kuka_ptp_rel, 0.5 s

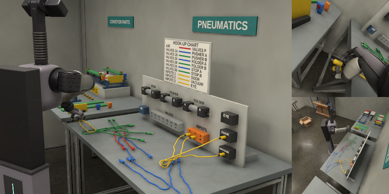R joints 81 -19 59 63 57 79 -34, 488 182 836, 18 18 -97, 71 -70 0, 11, tips 14 22 90, 14 56 92, 5 36 62, -8 34 55. Torso joints 825. Base. Camera -1077 -1247 1488, 84 50 -23, 51 -86 1

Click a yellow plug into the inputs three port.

GRIP(2.4)
SET_thumb({thumb_x 0.7, thumb_y 3.6, thumb_z 0.1})
SET_index({index_x 2.2, index_y -7.7, index_z 0.2})
